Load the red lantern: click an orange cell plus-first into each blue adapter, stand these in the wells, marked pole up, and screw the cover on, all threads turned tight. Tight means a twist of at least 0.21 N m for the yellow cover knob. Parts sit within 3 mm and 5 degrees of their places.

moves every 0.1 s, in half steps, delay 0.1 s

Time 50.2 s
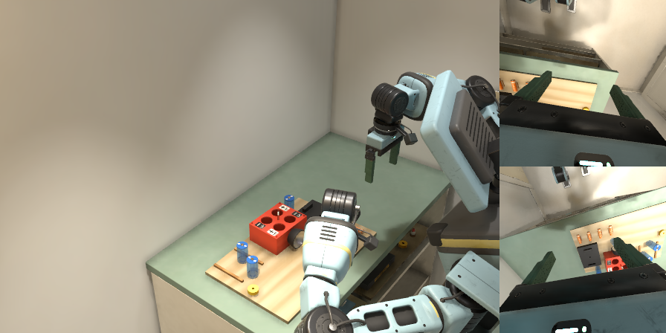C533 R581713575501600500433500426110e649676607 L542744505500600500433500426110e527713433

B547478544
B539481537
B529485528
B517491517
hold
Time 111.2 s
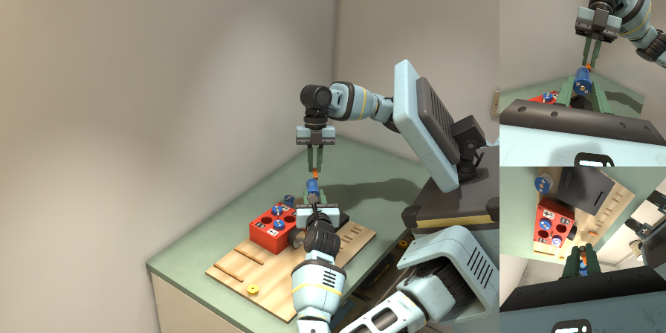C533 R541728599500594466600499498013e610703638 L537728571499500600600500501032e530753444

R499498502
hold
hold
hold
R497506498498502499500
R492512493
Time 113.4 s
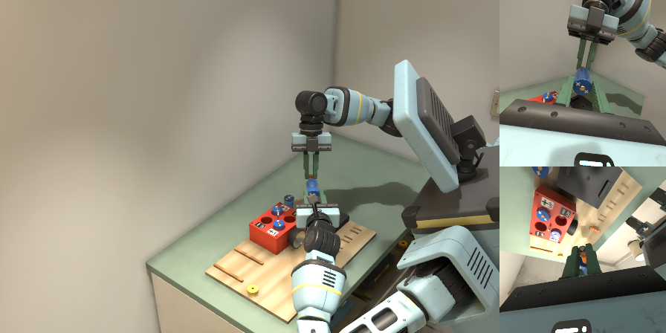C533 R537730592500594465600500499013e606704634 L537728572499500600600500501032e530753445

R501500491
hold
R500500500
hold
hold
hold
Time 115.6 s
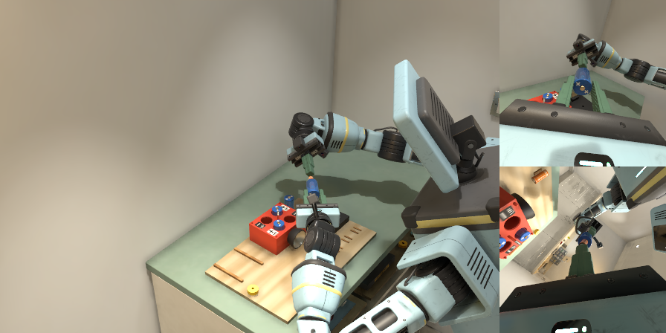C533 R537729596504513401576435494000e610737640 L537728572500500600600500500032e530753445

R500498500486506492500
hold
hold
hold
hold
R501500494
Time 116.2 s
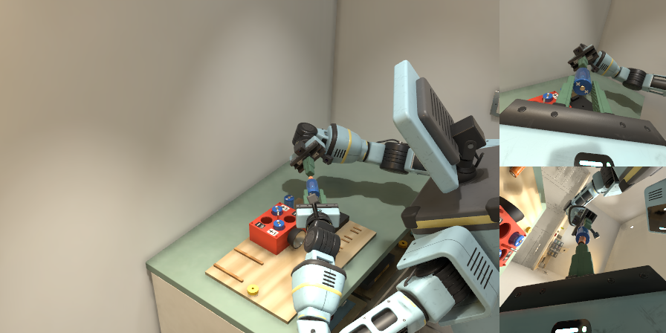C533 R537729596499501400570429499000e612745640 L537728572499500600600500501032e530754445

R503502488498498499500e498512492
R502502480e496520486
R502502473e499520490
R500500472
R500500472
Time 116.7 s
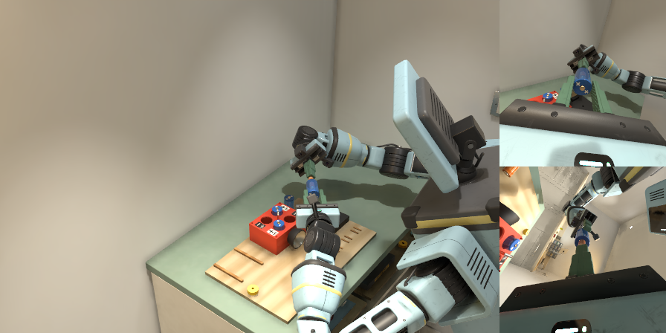C533 R538730591500500400570429500000e611748638 L537729571499500600600500501032e530754445

R501500470
R501500470
R501500468500500500500
R499500469
R501502479
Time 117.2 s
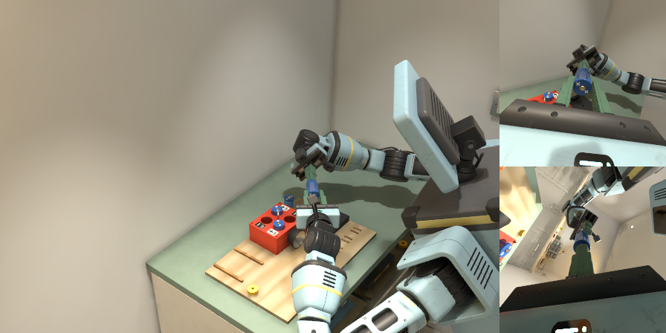C533 R538729584499500400570429500000e611751637 L537728571499500600600500501032e530753444

R501502487
hold
R501500491
R501500498
R501500505
R500500512
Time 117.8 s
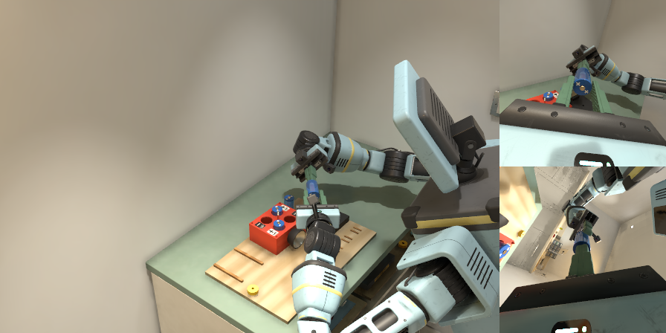C533 R538729584499500400570429500000e611751637 L537728571499500600600500501032e530753444

R499500518
R499500513
R501500505
hold
hold
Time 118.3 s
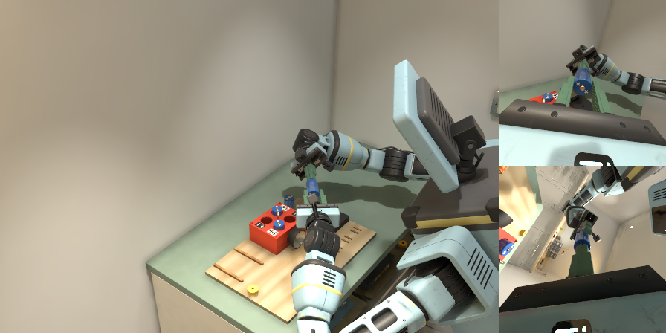C533 R538729586500500400570429500000e611751637 L537728572499500600600500501032e530754445

hold
R499500497500500500540
R500500493500500500540
R500502493500500500540
R499502497500500500533
R501500498
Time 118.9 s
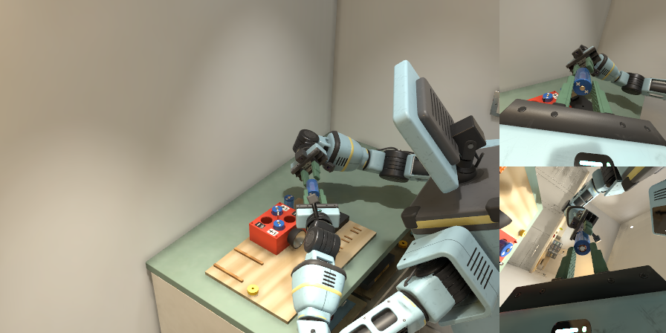C533 R538730585500500400570429500035e611751637 L537728571499500600600500501032e530754445

R500500496
R500500488
R501500479500500500460
R501500479500500500460
R501500487500500500461
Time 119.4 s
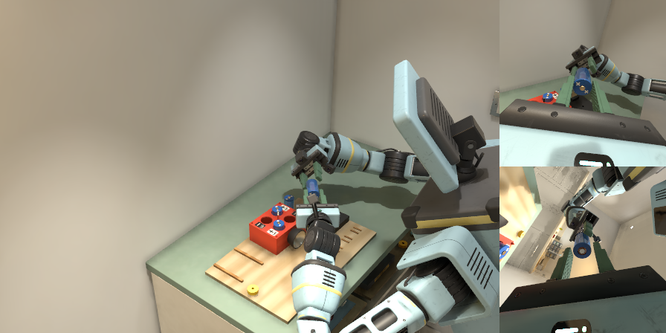C533 R538730582500500400570429500033e611752637 L537728571500500600600500500032e530754445

R501498491
hold
hold
L500502504500498500514
hold
hold
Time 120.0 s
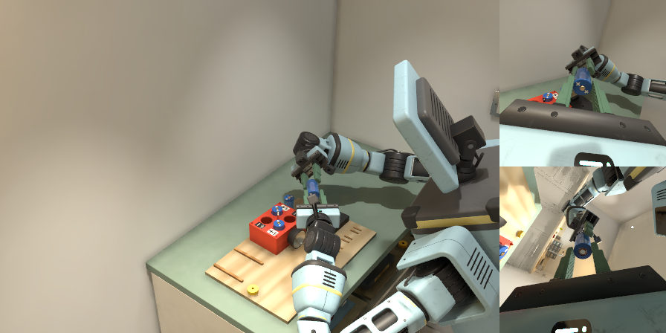C533 R538730582499500400570429500032e611752636 L537728571500500600600500500032e530754444

L500498500
hold
L499500497
R500500504 L500500496
R499502513504502498500 L501502487498502496500
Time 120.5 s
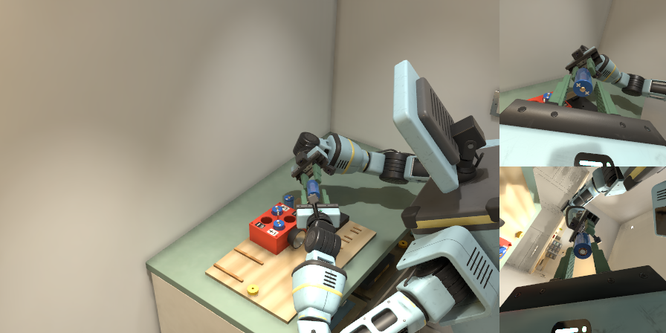C533 R538730581500500400570429500032e611752636 L537728571499500600600500501046e530754445

R498502522509502496500 L503506479495502492500
R495506520517506494500 L507516476488502486500
R489510514528510491500 L511526481479502476500e501462475
R483514513540514487500 L515536483471502467500
R480516514549516485500e501434522 L519544483464502462500
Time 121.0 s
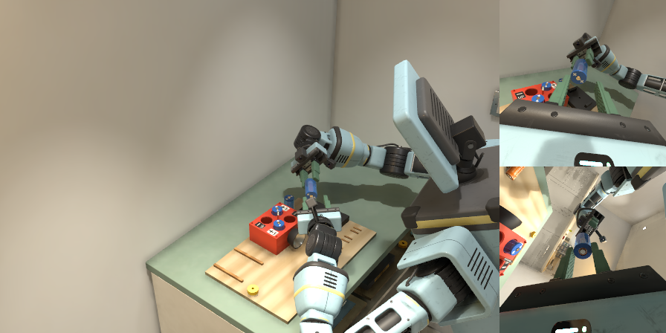C533 R536731585495513401566426487032e612747639 L538732567501509600599489500046e531748438

R478520510551518484500e494428515 L523550485457500463500
R475518506552518482500 L525552489453498465486
R476520502554518483500 L525556494452494471500
R476520502554518483500 L522558494450488478500
R478518501553518485500 L520556493447484483500
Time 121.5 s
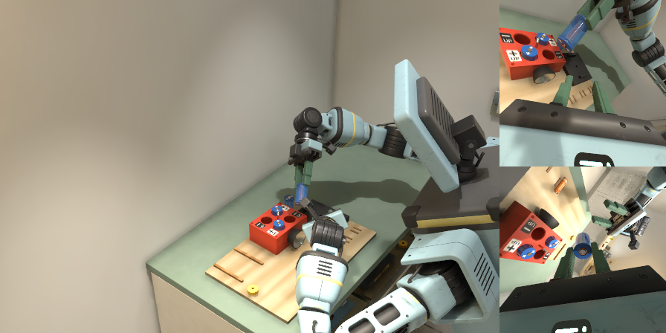C533 R531735588488554417551432448032e609729641 L543744563508542590591461510037e528743443

R481518500551518484500 L519554495448480490500
R483520501552518482500 L516552496448474497500
R485520502554518483500e469434447 L513550494450472503500
R486520501554518483500 L510550492453468509500e477480602
R489520503551518484500 L509548493455466513500
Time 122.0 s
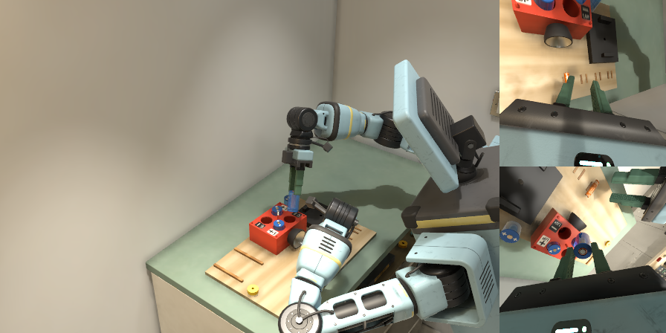C533 R525742588490591461527465411032e602711630 L549760562498581558580467549032e520743465

R491516504545514487500 L506542494462470517500
R492522505537512489500 L507544492468474516500e497484580
R495512501525508494500 L505530496478480510500e498476555
R498508499515504495500 L502518497487488506500e499480532
L502508497494496503500e501490514
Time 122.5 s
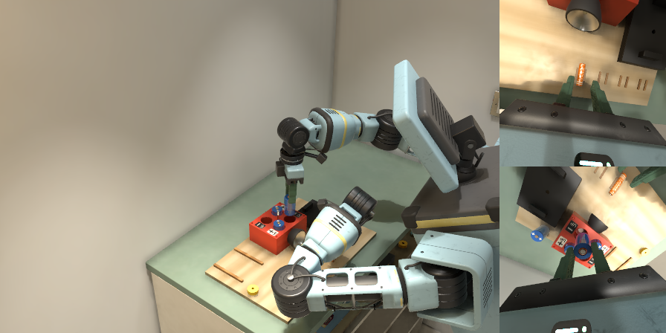C533 R523746589499600498513498401032e595704614 L551772560476594526566497575032e518737488

L501502498
L500500500500500500500
hold
hold
R499510502 L500510500e499498497
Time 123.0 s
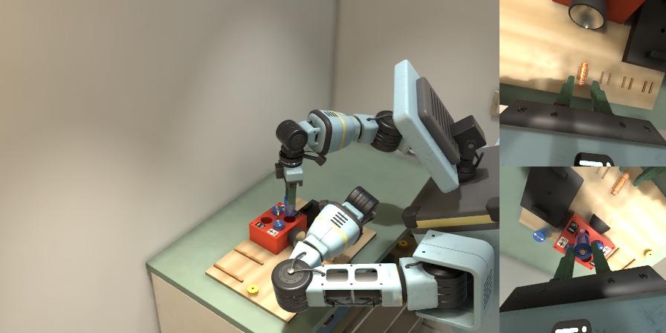C533 R522747589500600501512501401032e594704612 L551773560474594522565500576032e518736489

R498520503 L500522500e501496498
R498526503 L500532500500498500500e499496495
R499528502 L501538498e500504496
R500530500 L501530498
R500532500 L501518498
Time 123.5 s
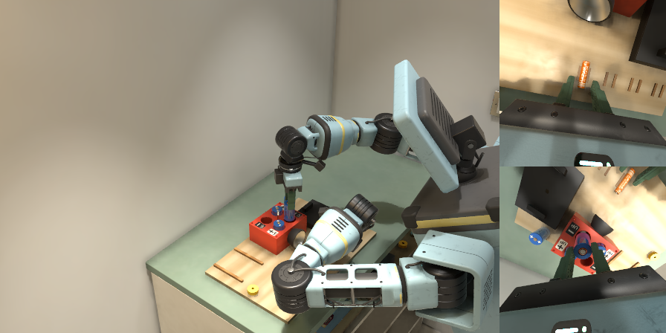C533 R522753590500600500512500401032e594706614 L551780560474594522564500577032e518736488

R500536500 L500508500
R499540502 L500506500500500500468
R499534502
R500526500
R500516500
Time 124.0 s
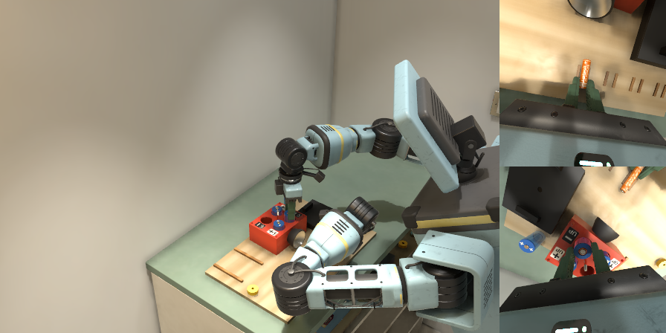C533 R522762590500600500513500401032e594712616 L552781560474594523564499577014e518737488

R500508500500500500511 L497506498
hold
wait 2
R498500499
L497504498
L497500498
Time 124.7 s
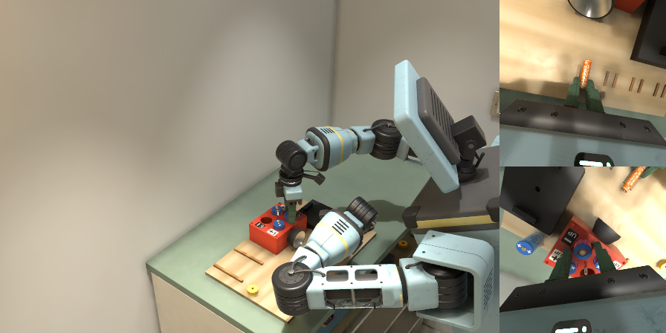C533 R522764590500600500512500401043e594713616 L552781560474594523564499577012e518737488

R500496500 L495486497497506501500
R500486500 L496464495498512499500
R501466503 L493436489500524500500
R500452507 L487418483500538500500
R500458528 L482402475498550499500
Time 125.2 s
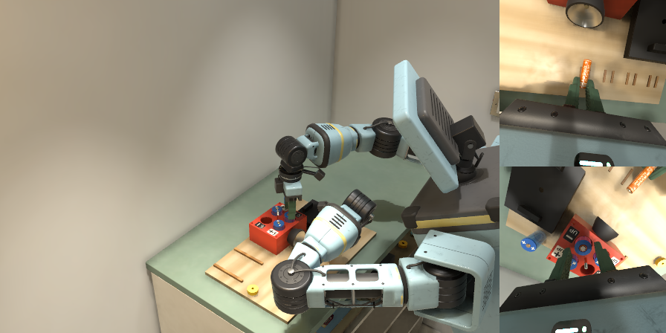C533 R522759590500600500512500401043e594711616 L550771558477594525574500567012e517732485

R503474550500500500507 L480390472498558499500e501442431
R501490580 L478386475498560499500e504448438
R502504599 L476388481498558499500e506456455
R505522598 L477398491500552500500e505466480
R505530582 L480412502500544500500e502470497
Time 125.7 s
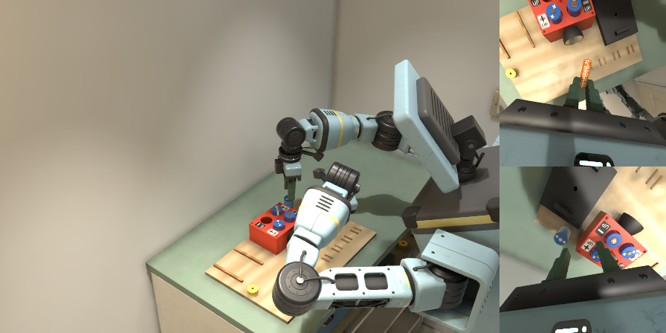C533 R523755609500600500512500401050e597709622 L544741552493594534598500521012e517718469

R501528557 L484438507500530500500
R499520532 L490464508500516500500
R500510512 L497484505
hold
L500500500500500500500
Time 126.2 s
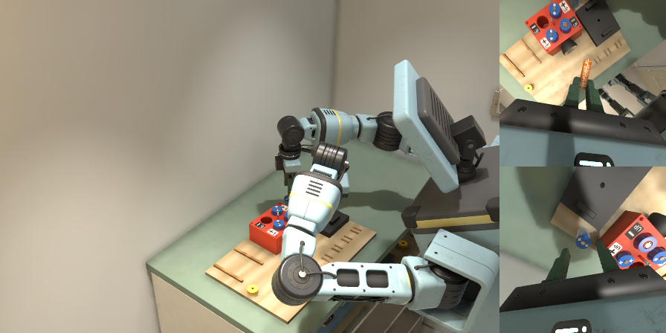C533 R524761620500600500513500401050e600712627 L541729553500594535600500501012e518713471

hold
hold
R500508500
R500520500
R501534498
R501542498
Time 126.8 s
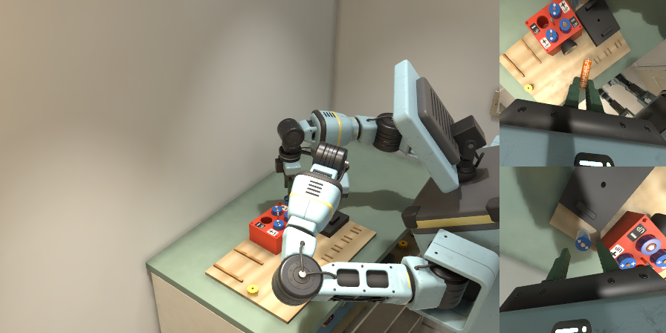C533 R524763620500600500512500401050e600714628 L541729553500594535600500501012e518713471

R500536500
R500526500
R499512497
R499506497500500500460
R500500500500500500460
